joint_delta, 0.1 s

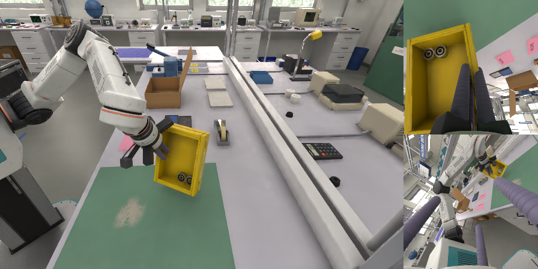R joints 112 81 99 142 140 26 -28, 400 -44 330, 25 97 -7, 96 -26 -12, 116. L joints 143 34 29 83 74 116 -91, 622 435 150, -14 46 -88, -96 -28 0, 12. Torso joints 585. Camera 1031 142 576, -52 62 -58, 76 65 2

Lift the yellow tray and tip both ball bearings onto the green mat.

L498465492550465485519488
